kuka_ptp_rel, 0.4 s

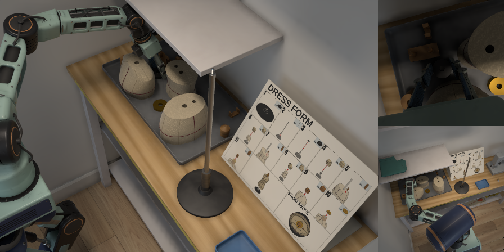R joints -62 81 -75 74 81 61 167, 658 283 29, 31 1 -95, 4 -100 0, 53. Torso joints 312. Base. Camera 22 -837 1168, 38 54 -75, 83 -56 1

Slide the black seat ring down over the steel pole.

PTP_REL {A1 -6.88, A2 -2.11, A3 -0.56, A4 10.55, A5 5.21, A6 -9.12, A7 -9.17}
GRIP(43.6)
